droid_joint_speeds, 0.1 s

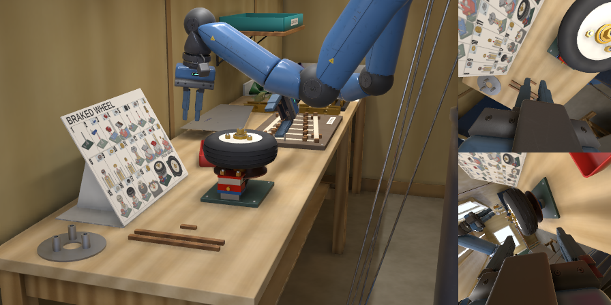R joints 40 2 86 63 -113 -3, 410 -255 161, 23 88 -41, -28 -35 -90, 88. L joints -12 24 96 0 -113 -62, 571 109 252, 13 -2 -99, -95 -28 -11, 19. Torso joints 818. Camera 179 1456 556, 21 -94 -28, -98 -21 -1

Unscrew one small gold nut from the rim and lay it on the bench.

[0.32, -0.14, -0.78, 0.67, 0.12, -0.98, 0.06, -0.32, -0.08, 0.13, -0.01, 0.00, -1.50, 0.80, 0.000]
